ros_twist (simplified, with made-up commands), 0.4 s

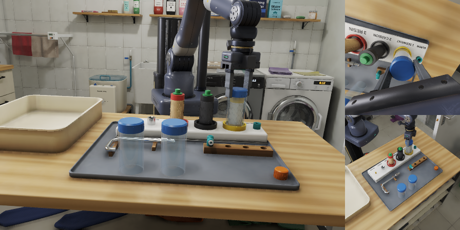R 595 48 151, 0 0 -100, -28 96 0, 58. Camera 1370 -334 318, -93 22 -28, 22 98 3

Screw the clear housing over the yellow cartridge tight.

twist: {linear: {x: 0.001, y: -0.001, z: 0.001}, angular: {x: 0.01, y: -0.01, z: 0.00}}
gripper: {position: 0.073}
